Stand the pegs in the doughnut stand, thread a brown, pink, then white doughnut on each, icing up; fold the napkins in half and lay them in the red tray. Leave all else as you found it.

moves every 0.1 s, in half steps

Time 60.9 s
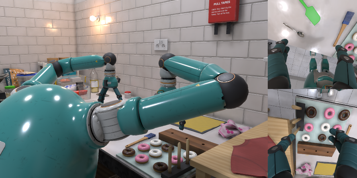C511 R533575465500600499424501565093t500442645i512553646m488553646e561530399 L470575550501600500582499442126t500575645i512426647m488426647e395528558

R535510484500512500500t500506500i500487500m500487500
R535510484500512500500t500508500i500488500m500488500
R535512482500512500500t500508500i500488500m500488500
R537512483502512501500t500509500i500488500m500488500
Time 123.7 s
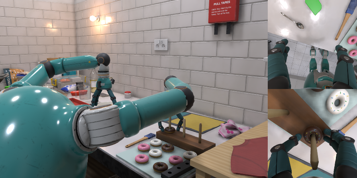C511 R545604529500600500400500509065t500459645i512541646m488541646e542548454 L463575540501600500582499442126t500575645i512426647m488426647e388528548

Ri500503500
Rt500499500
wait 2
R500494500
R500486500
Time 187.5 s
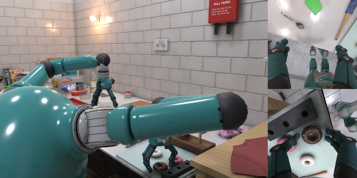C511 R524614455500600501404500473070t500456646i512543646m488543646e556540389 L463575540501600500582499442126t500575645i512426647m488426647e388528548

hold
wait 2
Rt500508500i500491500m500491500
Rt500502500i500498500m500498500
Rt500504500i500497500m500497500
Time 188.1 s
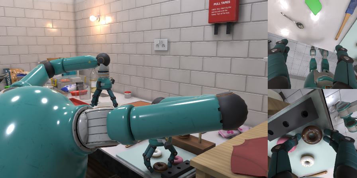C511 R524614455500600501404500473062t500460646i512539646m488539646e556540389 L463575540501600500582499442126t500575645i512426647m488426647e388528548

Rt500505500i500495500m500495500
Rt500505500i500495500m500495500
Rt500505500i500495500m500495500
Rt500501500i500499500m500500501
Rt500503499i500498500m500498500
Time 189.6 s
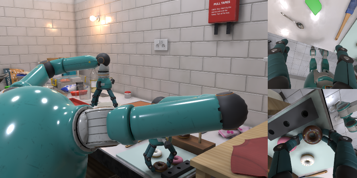C511 R524613455500600501404500473050t500466646i512533647m488533647e556540389 L463575540501600500582499442126t500575645i512426647m488426647e388528548

R500480500
R500470500t500504499m500497499
R500462500
R504456501
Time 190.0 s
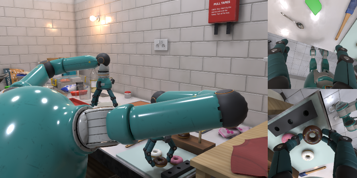C511 R524607455500600501404500473049t500467646i512533647m488533646e556538387 L463575540501600500582499442126t500575645i512426647m488426647e388528548

R509452505e494482498
R518450515e496484507
R533456528e500490513
R547460537
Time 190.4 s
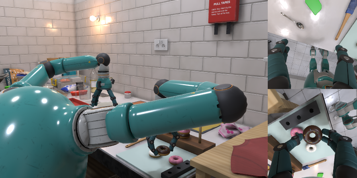C511 R528597458500600501404500473049t500467645i512533647m488532646e555535388 L463575540501600500582499442126t500575645i512426647m488426647e388528548

R555462544
R560462548
R560464548
R558464547500502500500
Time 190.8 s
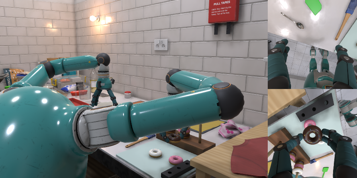C511 R540589468499600500404500473048t500467645i512533647m488532646e556535395 L463575540501600500582499442126t500575645i512426647m488426647e388528548

R560464548
R560464548
R560464548
R560470548e499494548
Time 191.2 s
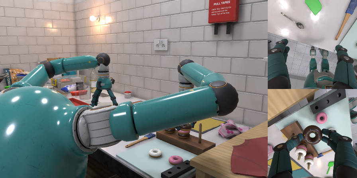C511 R553581478499600500404499474048t500467645i512533647m488532646e557536405 L463575540501600500582500442126t500575645i512426647m488426647e388528548

R558480547i500496499m500499500e497494547
R555488544501502498500
R548498539
R544504534
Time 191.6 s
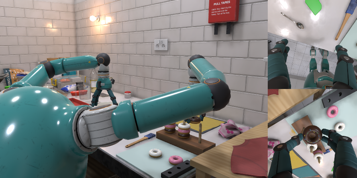C511 R564578487499600500403499474048t500467645i512532646m488532646e556535415 L463575540501600500582500442126t500575645i512426647m488426647e388528548

R537506529
R530506523
R525506519
R518504515
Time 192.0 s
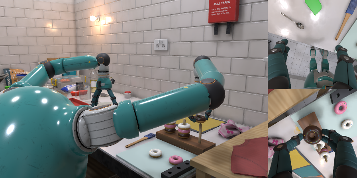C511 R572579493499600500403499474048t500467645i512532646m488532646e555537422 L463575540501600500582500442126t500575645i512426647m488426647e388528548

R511502510
hold
R501500503501500498500
hold
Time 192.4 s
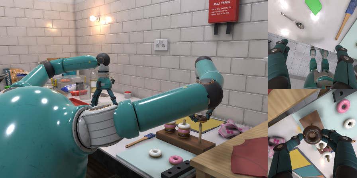C511 R573579494500600500403500474048t500467645i512532646m488532646e555537424 L463575540501600500582499442126t500575645i512426647m488426647e388528548

hold
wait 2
R501502498
R503506499
R502510501
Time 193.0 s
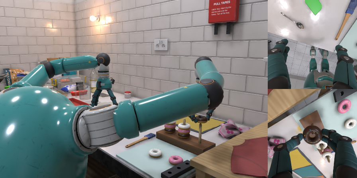C511 R573580494500600500403500474048t500467645i512532646m488532646e555537423 L463575540501600500582499442126t500575645i512426647m488426647e388528548

R500512500
R500516500
R500520500
R500524500
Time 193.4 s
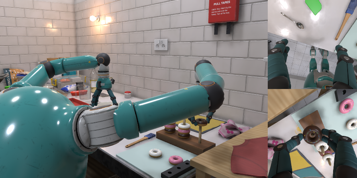C511 R573584494500600500403500474048t500467645i512532646m488532646e555539423 L463575540501600500582499442126t500575645i512426647m488426647e388528548

R500526500
R500528500
R500530500
R500532500e502508494
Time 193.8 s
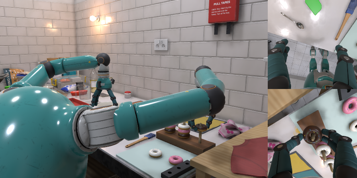C511 R574590494500600500403500474048t500467645i512532646m488532646e556541422 L463575540501600500582499442126t500575645i512426647m488426647e388528548

R500532500e501502496
R500530500e502508494
R500530500e503512499
R500530500
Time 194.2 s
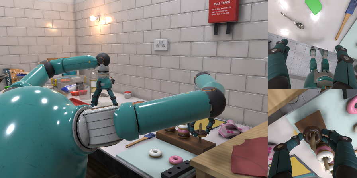C511 R574597494500600500403500474048t500467645i512532646m488532646e556543421 L463575540501600500582499442126t500575645i512426647m488426647e388528548

R500528500
R500524500
R499520502
R500516500
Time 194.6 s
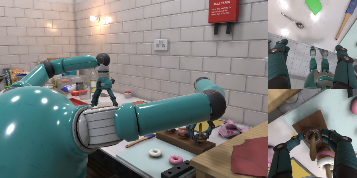C511 R574602494500600500403500474048t500467645i512532646m488532646e557545421 L463575540501600500582499442126t500575645i512426647m488426647e388528548

R500514500
R500512500
R500508500
hold
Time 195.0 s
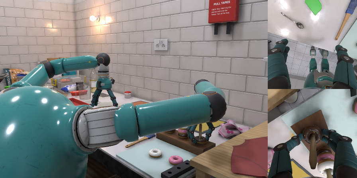C511 R574604494500600500403500474048t500467645i512532646m488532646e557546421 L463575540501600500582499442126t500575645i512426647m488426647e388528548

R500500500
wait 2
Rt500502500i500499500
Rt500499500i500499500m500499500
Rt500498500i500502500m500502500
Rt500497500i500503500m500503500
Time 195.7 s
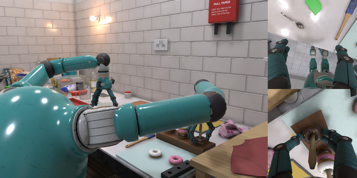C511 R574604494500600500403500474050t500465645i512533646m488533646e557546421 L463575540501600500582499442126t500575645i512426647m488426647e388528548

Rt500496500i500504500m500505500
Rt500492500i500508500m500508500
Rt500491500i500509500m500509500
hold
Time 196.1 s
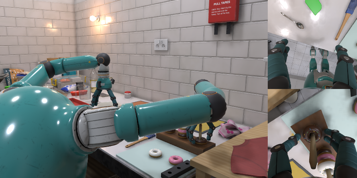C511 R574604494500600500403500474067t500457645i512541647m488541646e557546421 L463575540501600500582499442126t500575645i512426647m488426647e388528548

hold
hold
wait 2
R500494500
R500488500
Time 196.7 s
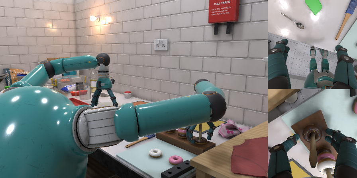C511 R573603494500600500403500474071t500455645i512543646m488543646e557546421 L463575540501600500582499442126t500575645i512426647m488426647e388528548

R500478500
R500470500
R500462500
R500456500
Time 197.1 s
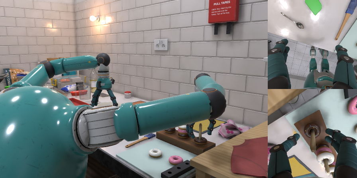C511 R574596494500600500403500474071t500455645i512543646m488543646e557544421 L463575540501600500582499442126t500575645i512426647m488426647e388528548

R500450500
R500448500
R500450500
R498456499e494476504
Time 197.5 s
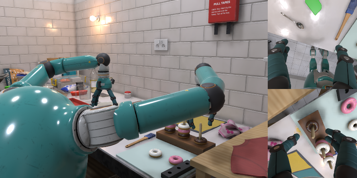C511 R573586494500600500403500474071t500455645i512543646m488543646e556540422 L463575540501600500582499442126t500575645i512426647m488426647e388528548

R498474499
hold
hold
R502500501
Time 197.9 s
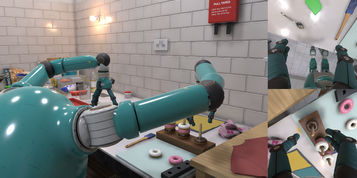C511 R573583494500600500403500474071t500455645i512543646m488543646e555538422 L463575540501600500582499442126t500575645i512426647m488426647e388528548

hold
R500498500
R498484499
R495470496
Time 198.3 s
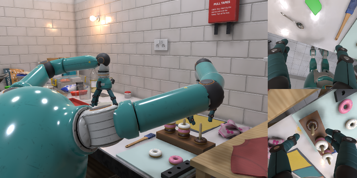C511 R573582494500600500403500474071t500455645i512543646m488543646e555537423 L463575540501600500582499442126t500575645i512426647m488426647e388528548

R482474485
R465488471
R453496459
R445502452
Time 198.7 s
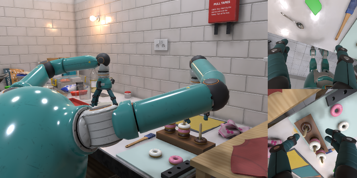C511 R565578487501600500403501474071t500455645i512543646m488543646e556536416 L463575540501600500582499442126t500575645i512426647m488426647e388528548

R443512451499496502500
R442524453499494502500
R445540456499490502500e501500452
R449550457499488502500
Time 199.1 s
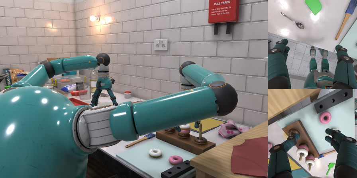C511 R553585477500600501405501469071t500455645i512543646m488543646e557536404 L463575540501600500582499442126t500575645i512426647m488426647e388528548

R451554458499486502500
R452554461499486502500
R459556465500486500500
R467556472500490500500
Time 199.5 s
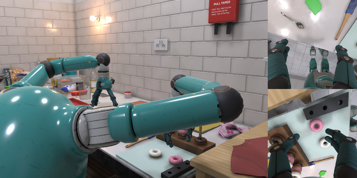C511 R544597469500600501409501459071t500455645i512543646m488543646e557538396 L463575540501600500582499442126t500575645i512426647m488426647e388528548

R477556482499494502500
R489554490
R495550496
R498542499
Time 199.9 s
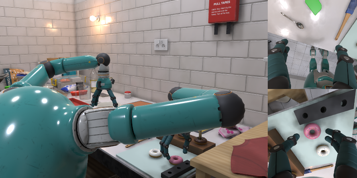C511 R541607467500600500409500458071t500455645i512543646m488543646e557541394 L463575540501600500582499442126t500575645i512426647m488426647e388528548

R500534500
R500528500
R500518500
R500512500
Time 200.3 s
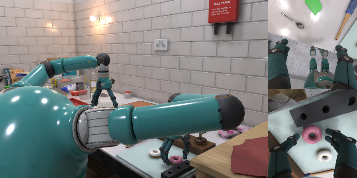C511 R541613467500600500409500458071t500455645i512543646m488544646e558543395 L463575540501600500582499442126t500575645i512426647m488426647e388528548

hold
hold
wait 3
Rt500509500i500491500m500491500
Rt500502500i500499500m500499500
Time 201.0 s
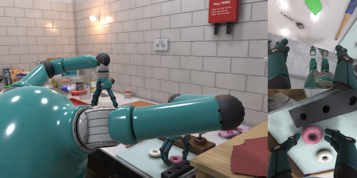C511 R541614467500600500409500458064t500459646i512540646m488540646e558543395 L463575540501600500582499442126t500575645i512426647m488426647e388528548

Rt500504500i500497500m500497500
Rt500505500i500495500m500495500
Rt500505500i500495500m500495500
Rt500505500i500495500m500495500
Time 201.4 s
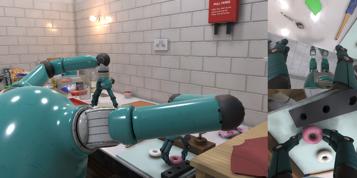C511 R541614467500600500409500458055t500464646i512536647m488536646e558543395 L463575540501600500582499442126t500575645i512426647m488426647e388528548

Rt500504500i500495500m500495500
Ri500498500m500498500
Rt500503499i500498500m500498500
Rt500504499i500497500m500498500
hold
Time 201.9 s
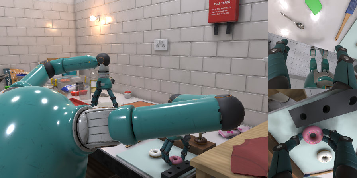C511 R541614467500600500409500458051t500466645i512534647m488534646e558543395 L463575540501600500582499442126t500575645i512426647m488426647e388528548

hold
Rm500497500
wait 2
R500496500
R500490500
R500482500
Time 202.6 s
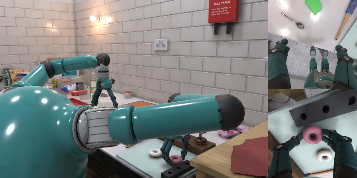C511 R541613467500600500409500458049t500466645i512533647m488533647e558543395 L463575540501600500582499442126t500575645i512426647m488426647e388528548

R500474500e497486501
R500466500e497482497
R502458501
R506452502
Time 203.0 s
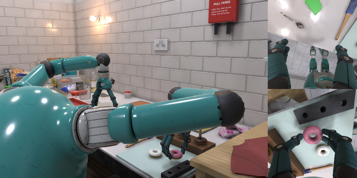C511 R541606467500600500409500458049t500466645i512533647m488533647e557540394 L463575540501600500582500442126t500575645i512426647m488426647e388528548

R510444508
R521444518498506499500
R532444530498510499500
R543444536500512500500
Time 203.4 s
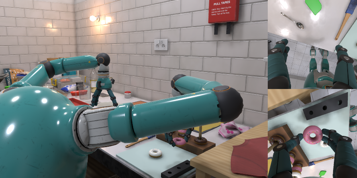C511 R546594471500600500408500461049t500466645i512533647m488533647e557538397 L463575540501600500582499442126t500575645i512426647m488426647e388528548

R548444539500512500500
R550444540500514500500
R549448542500514500500
R549458542501510498500e496488543
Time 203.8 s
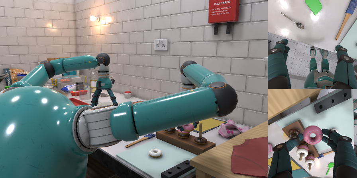C511 R556582480499600500404499471049t500467645i512533647m488533647e557536406 L463575540501600500582500442126t500575645i512426647m488426647e388528548

R549472542501506498500
R548486539501504498500
R545498536
R540504532
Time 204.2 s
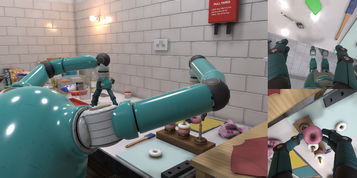C511 R566578488499600500403499474049t500467645i512533647m488533647e556536416 L463575540501600500582500442126t500575645i512426647m488426647e388528548

R533506528
R526506522
R521506518
R514504513
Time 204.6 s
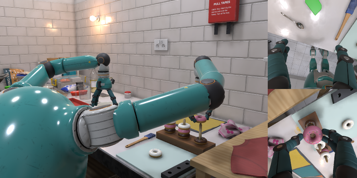C511 R572579493500600500403500474049t500467645i512533647m488533647e555537422 L463575540501600500582500442126t500575645i512426647m488426647e388528548

R508502507
Rt500503500i500497499
R502500501
hold
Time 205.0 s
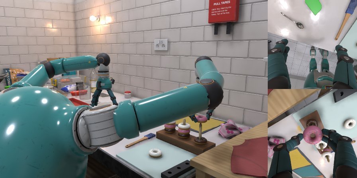C511 R573579494500600500403500474048t500467645i512532646m488533647e555537423 L463575540501600500582499442126t500575645i512426647m488426647e388528548

hold
hold
R500502500
R500504500
R500508500
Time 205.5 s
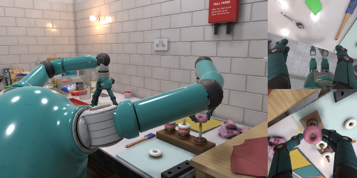C511 R573580494500600500403500474048t500467645i512532646m488533647e555537423 L463575540501600500582499442126t500575645i512426647m488426647e388528548

R500512500t500503500m500497500
R500516500
R500518500
R500522500
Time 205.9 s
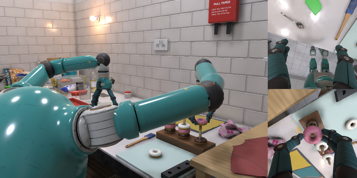C511 R573583494500600500403500474048t500467646i512532646m488532647e555539423 L463575540501600500582499442126t500575645i512426647m488426647e388528548

R500524500
R500526500m500498499
R500528500i500498500e502506494
R500528500e501502496
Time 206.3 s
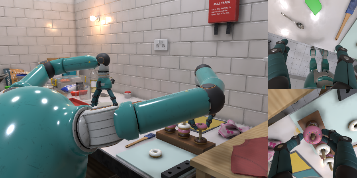C511 R574589494500600500403500474048t500467646i512532646m488532646e556541422 L463575540501600500582499442126t500575645i512426647m488426647e388528548

R500528500
R500528500
R500524500
R500522500
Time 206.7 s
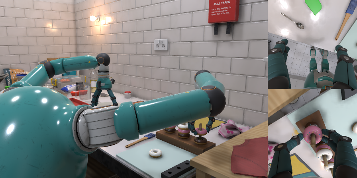C511 R574595494500600500404500474048t500467646i512532646m488532646e556542421 L463575540501600500582499442126t500575645i512426647m488426647e388528548

R499520502
R499516502
R500512500
R500508500
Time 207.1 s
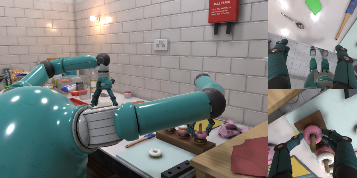C511 R574598494500600500404500474048t500467646i512532646m488532646e557544421 L463575540501600500582499442126t500575645i512426647m488426647e388528548

R500506500
R500504500
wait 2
Rm500499500
Rt500501500i500499500
Rt500499500i500501500m500501500
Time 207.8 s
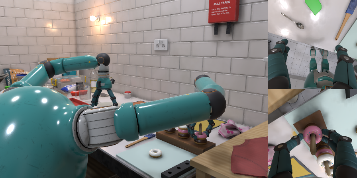C511 R574599494500600500404500474048t500467646i512532646m488532646e557544421 L463575540501600500582499442126t500575645i512426647m488426647e388528548

Rt500498500i500502500m500502500
Rt500496500i500504500m500504500
Rt500495500i500505500m500505500
Rt500490500i500510500m500510500
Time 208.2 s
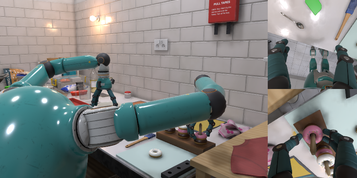C511 R574599494500600500404500474057t500462646i512537646m488536646e557544421 L463575540501600500582499442126t500575645i512426647m488426647e388528548

hold
hold
hold
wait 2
R500494500
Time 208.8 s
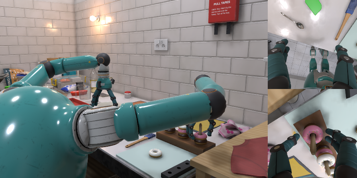C511 R574599494500600500404500474071t500455646i512544646m488543646e557544421 L463575540501600500582499442126t500575645i512426647m488426647e388528548

R500486500
R500476500
R500470500
R500462500
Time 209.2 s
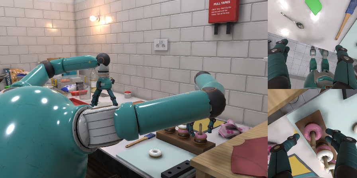C511 R574595494500600500404500474071t500455646i512544646m488544646e556543422 L463575540501600500582499442126t500575645i512426647m488426647e388528548

R500454500
R500450500
R500454500
R500472500
